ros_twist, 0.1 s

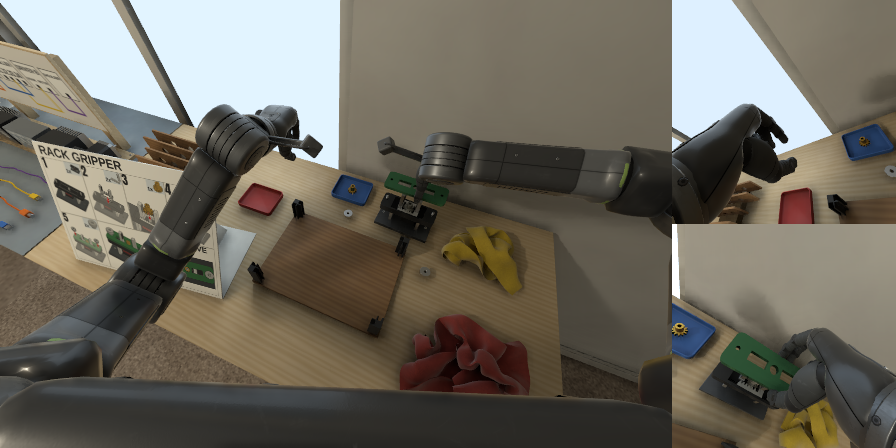R 502 -188 150, 5 -1 -100, 91 -41 6, 48, tips 15 14 125, 23 77 125, 6 77 125, -10 43 56, -22 42 51. L 521 110 249, 36 -7 -93, -92 13 -36, 13, tips 15 -27 124, 15 -66 125, 6 -44 74, -10 -40 66, -21 -39 60. Base. Head 2 55. Camera 70 3 623, 56 2 -83, 4 -100 0

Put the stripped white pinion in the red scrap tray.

right_twist: {linear: {x: 0.022, y: -0.029, z: 0.222}, angular: {x: -0.01, y: -0.68, z: 0.18}}
right_gripper: {position: 0.034}
right_thumb: {thumb_x: 0.000, thumb_y: 0.000, thumb_z: 0.000}
right_index: {index_x: 0.000, index_y: 0.000, index_z: 0.000}
right_middle: {middle_x: 0.000, middle_y: 0.000, middle_z: 0.000}
right_ring: {ring_x: 0.000, ring_y: 0.000, ring_z: 0.000}
right_little: {little_x: 0.000, little_y: 0.000, little_z: 0.000}
left_twist: {linear: {x: -0.011, y: -0.221, z: -0.081}, angular: {x: 0.01, y: -0.02, z: -0.15}}
left_gripper: {position: 0.013}
left_thumb: {thumb_x: 0.000, thumb_y: 0.000, thumb_z: 0.000}
left_index: {index_x: 0.000, index_y: 0.000, index_z: 0.000}
left_middle: {middle_x: 0.000, middle_y: 0.000, middle_z: 0.000}
left_ring: {ring_x: 0.000, ring_y: 0.000, ring_z: 0.000}
left_little: {little_x: 0.000, little_y: 0.000, little_z: 0.000}
cmd_vel: {linear: {x: 0.000, y: 0.000}, angular: {z: 0.00}}
head: {pan: 0.00, tilt: 0.00}
